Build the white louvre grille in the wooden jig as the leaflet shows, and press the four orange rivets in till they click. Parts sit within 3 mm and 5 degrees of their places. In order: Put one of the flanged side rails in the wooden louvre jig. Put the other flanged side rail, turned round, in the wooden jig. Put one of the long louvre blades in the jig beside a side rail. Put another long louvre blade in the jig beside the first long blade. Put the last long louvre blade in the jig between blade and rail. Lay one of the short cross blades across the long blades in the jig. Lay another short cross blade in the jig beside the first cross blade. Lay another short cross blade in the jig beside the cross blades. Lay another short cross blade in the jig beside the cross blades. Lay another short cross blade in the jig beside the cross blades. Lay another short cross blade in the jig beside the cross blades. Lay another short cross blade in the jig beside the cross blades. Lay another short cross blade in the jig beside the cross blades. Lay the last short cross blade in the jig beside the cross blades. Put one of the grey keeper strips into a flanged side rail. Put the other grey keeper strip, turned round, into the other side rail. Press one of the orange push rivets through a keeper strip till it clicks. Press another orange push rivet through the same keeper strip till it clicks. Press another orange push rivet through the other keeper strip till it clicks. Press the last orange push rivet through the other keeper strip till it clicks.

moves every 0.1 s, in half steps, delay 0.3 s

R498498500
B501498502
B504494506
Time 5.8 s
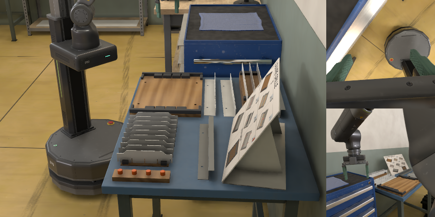C527 R506659825500600500424500434110e427555840

B509488512
R497500496 B514481518
B518474524
B522469529
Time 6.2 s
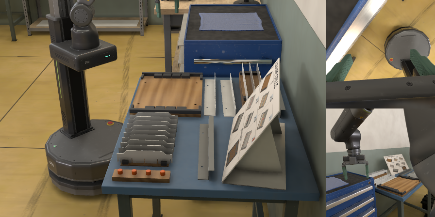C527 R505659825500600500425500434110e426555839

B527464535
R500500498 B531460540
B534455544
B536452547
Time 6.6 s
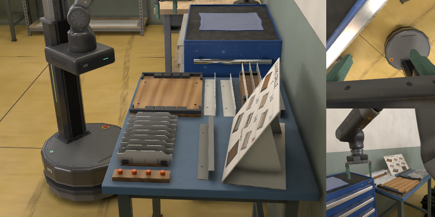C527 R504659820500600500430500428110e424554830

B539449550
B541446553
B542444555
B543443556
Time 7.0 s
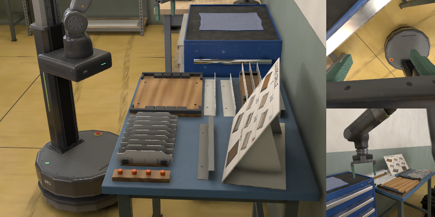C527 R502659812500600500441500419110e423555812

B544443556
B544443556
B543444555
B542445554
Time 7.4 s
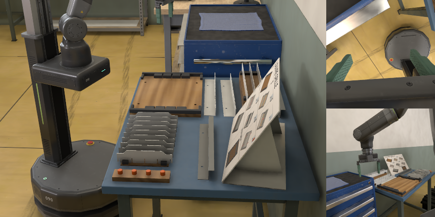C527 R502659802500600500455500411110e423555789

B540448552
B538450549
B535454545
B532458541
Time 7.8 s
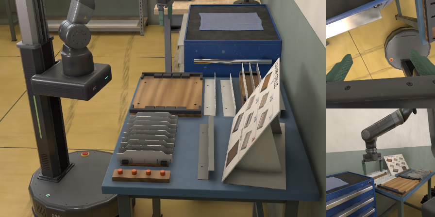C527 R504659792500600500470500405110e428555767

B528462537
B524467532
B520473526
B515479521
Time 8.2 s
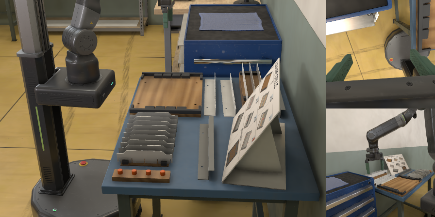C527 R506660784500600500483500401110e435555749

B511484515
B506490509
hold
hold
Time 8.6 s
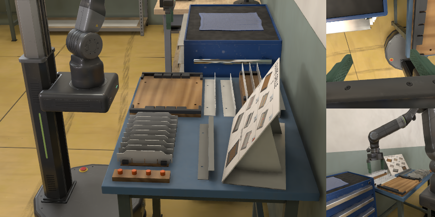C527 R508660780500600500490500400110e440555738

hold
hold
hold
R501484494500502500460
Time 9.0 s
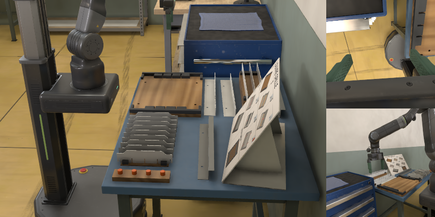C527 R508660780500600500491500400110e441555736

R504470487500506500460
R517472463500518498460
R529484439500530498460
R542506415500544498460
R551526397501554496460
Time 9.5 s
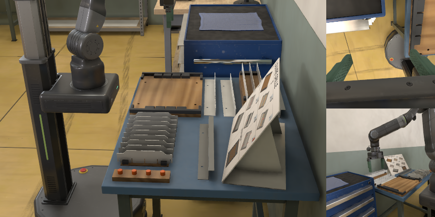C527 R508657779500600500489500401109e440554735

R556540388501558494477
R556546388499558494500
R556548388499558496500
R556550390501558496500
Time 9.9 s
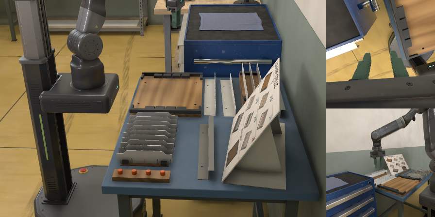C527 R517657762502600500460501408028e442554730

R554552391501556494500
R554554391501556494500
R554556393501556494500
R555558395503556493500
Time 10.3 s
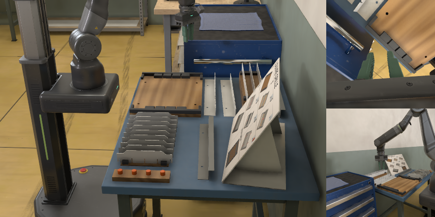C527 R530668739504600500425503434024e452556727

R553560397503554495500
R551564399503552495500
R547572412501546496500
R538574429501538496500
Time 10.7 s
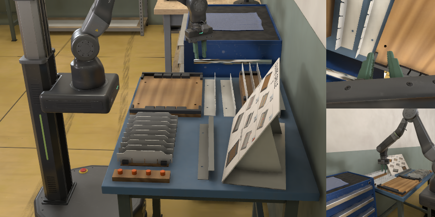C527 R542680716507600499405507470024e467562721

R524562458501522496500
R513544480499510496500
R505522495
R500508500
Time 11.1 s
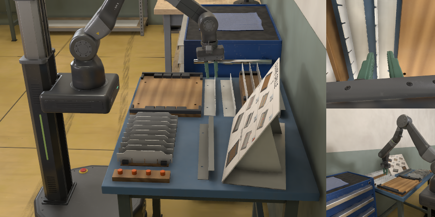C527 R552695697509600499400509504024e483571714

hold
hold
hold
hold
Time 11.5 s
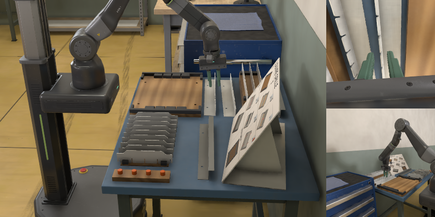C527 R554701695510599498401510508024e487575713

R498498500
R496496501
hold
R498498500
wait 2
R500506502
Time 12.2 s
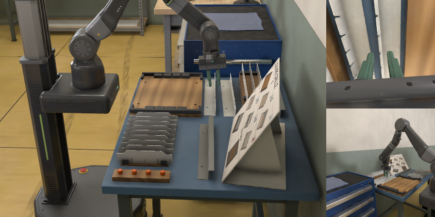C527 R554701695511599498401511508024e487575713

R502514502502500500500
R502526502
R502534500
R502530500
R500518500500500500476
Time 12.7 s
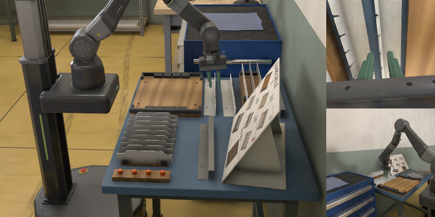C527 R554703695511599499401511508024e488576713

R498508500
hold
hold
hold
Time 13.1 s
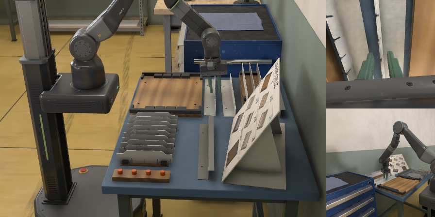C527 R555709695510599499401510508024e492579713

hold
R502502500
R500492500
R500476500
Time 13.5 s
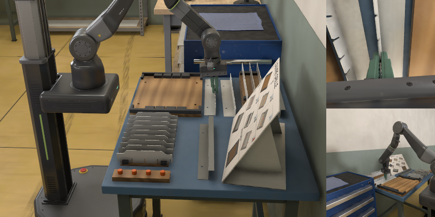C527 R555708695510600499401510508002e492579713

R494450501
R484434500
R460436504500500502500
R436448506
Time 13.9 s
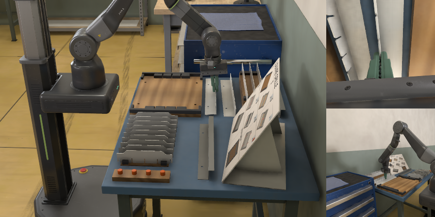C527 R555706695510599499401510508002e490578713

R408462510501500504500
R388472511503500506500
R378482513503500506500
R376486511503500506500
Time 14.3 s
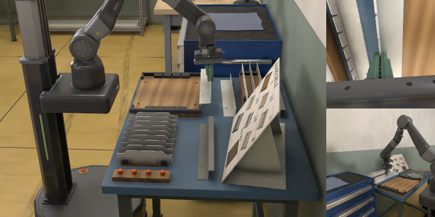C527 R547694696510600499401510508002e479569713

R376490511503500508500
R378494513503500508500
R378500513
R378506513501500506500
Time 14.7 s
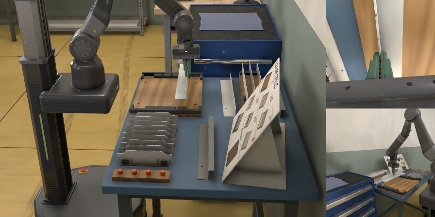C527 R523690698507600501401507508002e462559713

R394516510503500506500
R416526509503500506500
R450532506
R478532503
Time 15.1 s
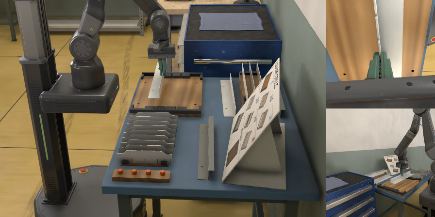C527 R496690700503600502400502508002e447554714

R494520501
hold
hold
R498506502
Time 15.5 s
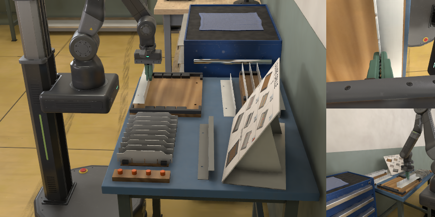C527 R485696701500600503400500508002e448554714

R500514502502500500500
R500516502
R500516500
R497510496
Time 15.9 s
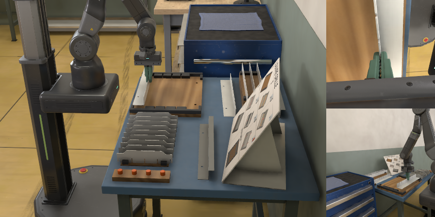C527 R484698701500600503400500508002e450555714

R497506494
R499508496498500500500
R498514500496500501500
R498518500496500501500
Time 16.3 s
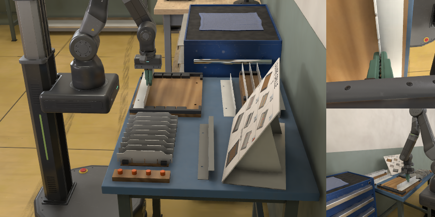C527 R484701701500600504400500508002e455556714

R498516502496500501500
R498508502
R498502500
hold
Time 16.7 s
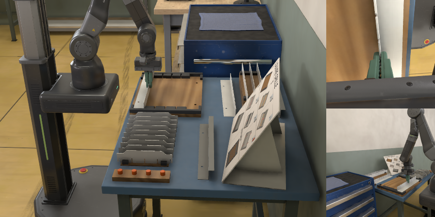C527 R484704701500600502400500509002e459558715

hold
hold
hold
hold
R500500500
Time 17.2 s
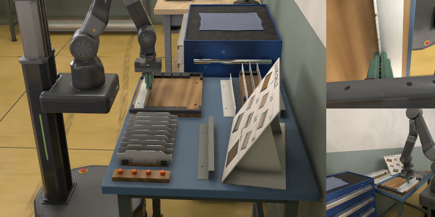C527 R484705701500600501400500509002e461559716

hold
hold
hold
R498500500500500500522
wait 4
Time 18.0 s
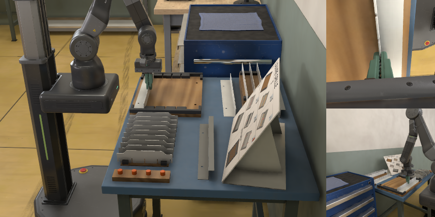C527 R484706701500600501400500508002e461559716

hold
R500490498
R500470498
R508452499
R526442498
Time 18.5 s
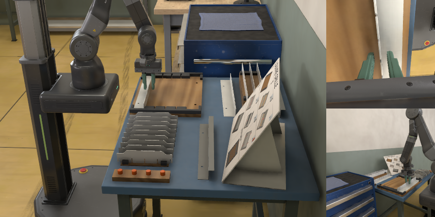C527 R484706701500600501400499508024e461559716

R560450493
R597466489
R623480487
R631488486500498500500
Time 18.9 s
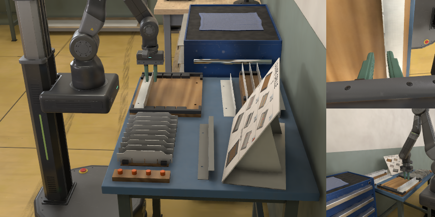C527 R488695701500600501400500508024e450555715

R631494486
R631496486
R631498486
R631502486500498498500
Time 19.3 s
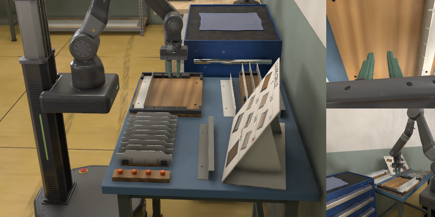C527 R515691698499600501400499508024e459558714

R631506486
R631508486
R623514485
R611524487
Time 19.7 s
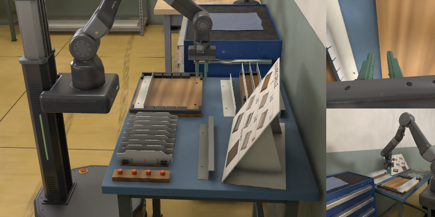C527 R544691695499600501400499507024e477567713

R584534491
R546538497498498498500
R514528500
R500512502500500498500
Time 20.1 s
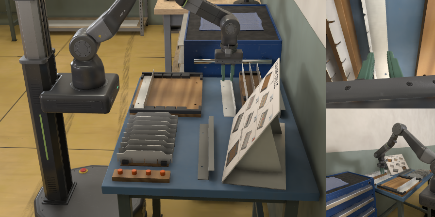C527 R569696693499600501400499507024e494582711

R498502500
hold
hold
R498506498
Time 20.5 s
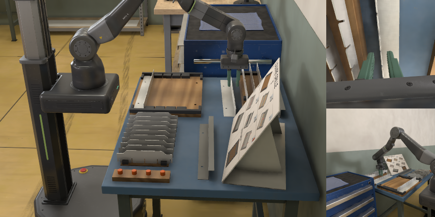C527 R573701693500600500400500506024e500588711

R498516498
R498528498
R498534500
R498530500
R498520500500500500476
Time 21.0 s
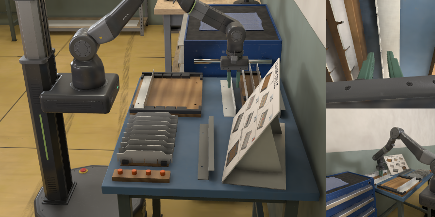C527 R573703692500600500400500506024e501589711

R498508500
hold
R498498500
hold
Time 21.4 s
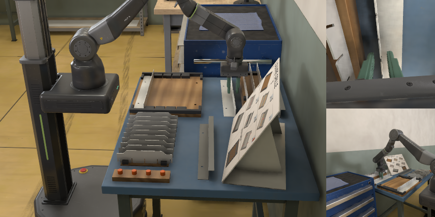C527 R573709692500600500400500506024e503592711

hold
hold
R498490500
R498480500
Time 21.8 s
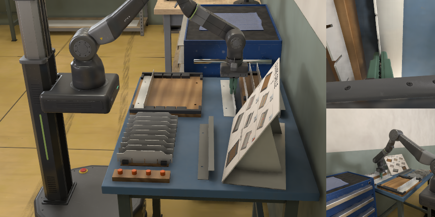C527 R573709692500600500400500506002e503592711

R494462503500496498500
R487442506500488500500
R472420512502472500500
R456410519502454500500
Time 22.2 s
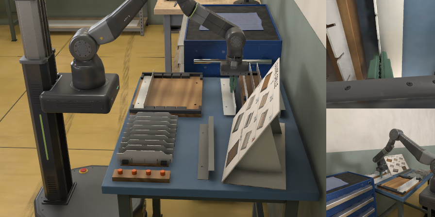C527 R573707692500600500400500506002e503591711

R448416520500438500500
R448432514498428500500
R453452507498424500500
R458466504500422500500
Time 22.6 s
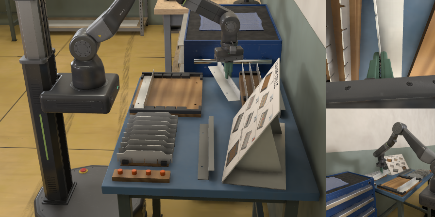C527 R566690695501600501402501480002e493580712

R462476502500422500500
R462484502498424500500
R462490502498424500500
R464494501498422500500
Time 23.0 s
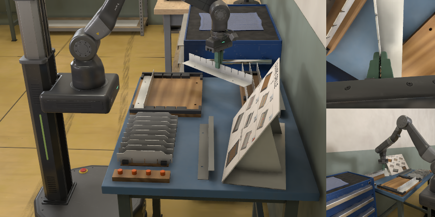C527 R557681697501600500429501430002e482571713

R466498501498422502500
R466500501498424502500
R464504501498424502500
R462506500498422500500
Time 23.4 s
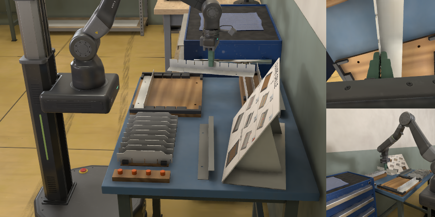C527 R549679697501600499479500402002e476567713

R462508500498422500500
R462510500498424502500
R462514502498424502500
R462516502498422502500
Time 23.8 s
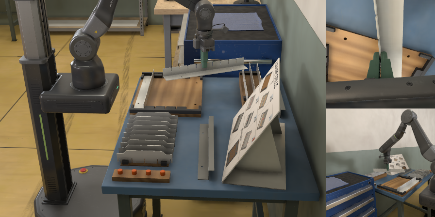C527 R542681697501600499537498407002e471564714

R460522500498422502500
R462528500498424502500
R465538499498432502500
R470546501498442502500
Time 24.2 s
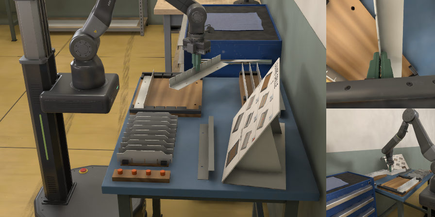C527 R534684697500600498582499443002e468562714

R478546499498462502500
R490538498500482500500
R496520499
R496504501500500500500
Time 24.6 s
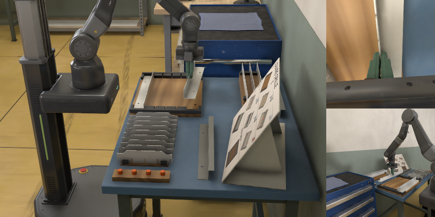C527 R527694697499600496599500487002e470563714

hold
hold
R500506500500498498500
R498514498
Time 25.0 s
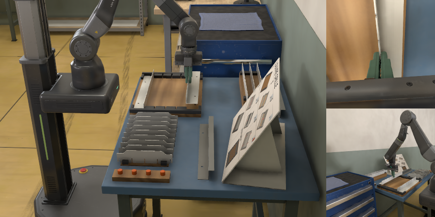C527 R526698697499600496600500491002e473565714

R498518498
R498516500
R499510504
R499504506
